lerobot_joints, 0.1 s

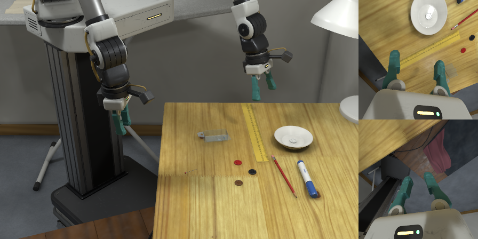R joints 26 38 12 113 -6 29 -44, 434 -262 168, 4 7 -100, 54 -84 -4, 24. L joints -4 50 -4 102 3 10 6, 528 177 125, 30 3 -95, 11 -99 0, 72. Torso joints 722. Camera 1243 -843 814, -61 58 -54, 69 72 -1
{"right_j1.pos": 26.1, "right_j2.pos": 37.9, "right_j3.pos": 12.4, "right_j4.pos": 113.0, "right_j5.pos": -5.8, "right_j6.pos": 28.6, "right_j7.pos": -44.1, "right_grip.pos": 33, "left_j1.pos": -4.3, "left_j2.pos": 49.9, "left_j3.pos": -3.9, "left_j4.pos": 102.0, "left_j5.pos": 3.1, "left_j6.pos": 10.4, "left_j7.pos": 5.5, "left_grip.pos": 100, "t1.pos": 721.8}

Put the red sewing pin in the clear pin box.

{"right_j1.pos": 22.5, "right_j2.pos": 44.1, "right_j3.pos": 14.3, "right_j4.pos": 108.1, "right_j5.pos": -8.6, "right_j6.pos": 26.6, "right_j7.pos": -47.1, "right_grip.pos": 33, "left_j1.pos": -4.7, "left_j2.pos": 43.0, "left_j3.pos": -4.1, "left_j4.pos": 112.5, "left_j5.pos": 3.0, "left_j6.pos": 7.4, "left_j7.pos": 5.4, "left_grip.pos": 100, "t1.pos": 721.8}
